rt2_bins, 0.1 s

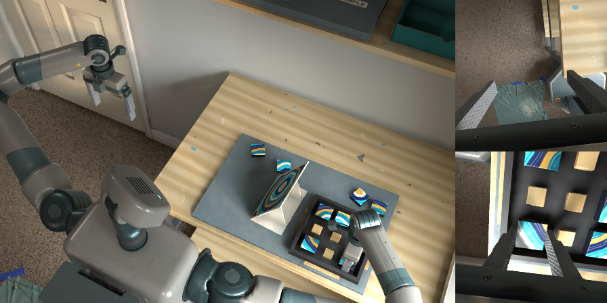R 451 -471 44, 0 0 -100, 100 0 0, 49. L 481 394 301, 0 0 -100, 0 -100 0, 128. Base. Camera -303 -448 1578, 51 28 -82, 46 -89 -1

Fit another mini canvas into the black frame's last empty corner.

0 128 128 128 128 128 128 127 128 128 128 128 128 128 0 128 128 128
